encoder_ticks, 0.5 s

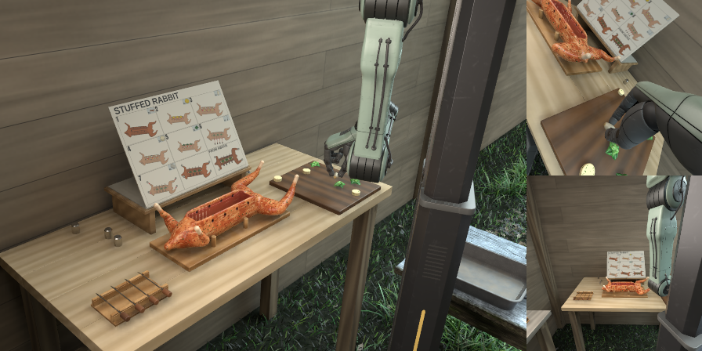R joints 90 -1 103 38 -99 -85, 203 -355 93, 1 -3 -100, 100 3 1, 2, tips 19 40 149, 21 69 151, 8 52 85, -13 49 76. Torso joints 831. Base. Camera -15 1236 839, 25 -86 -44, -95 -30 4
3075,2035,3222,2481,918,1080,2,19,40,149,21,69,151,8,52,85,-13,49,76,831,0,0,2048

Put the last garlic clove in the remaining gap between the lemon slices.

2870,1991,3314,2489,877,1103,0,20,44,148,22,65,149,8,52,85,-13,49,77,831,0,0,2048
